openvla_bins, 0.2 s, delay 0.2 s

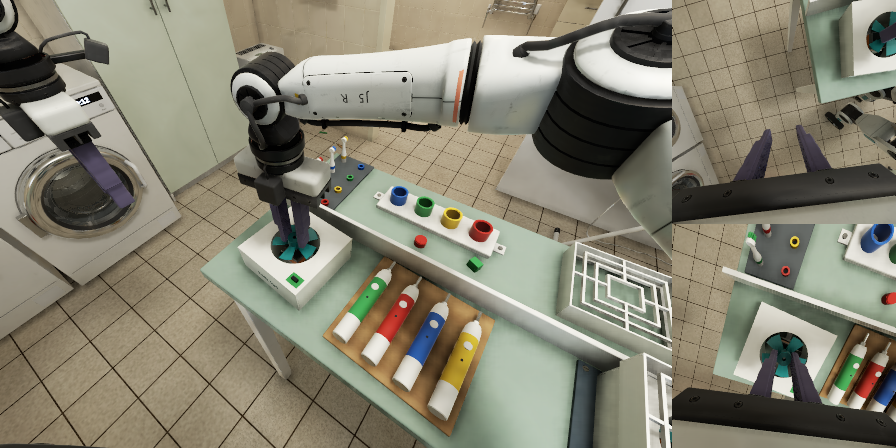R -74 22 502, 0 66 75, 91 31 -27, 24. L -373 -55 472, 0 66 75, 77 48 -42, 45. Base. Camera 1322, 0 -66 -75

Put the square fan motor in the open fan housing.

128 131 131 128 128 128 1 128 128 128 128 128 128 90 128 128 128
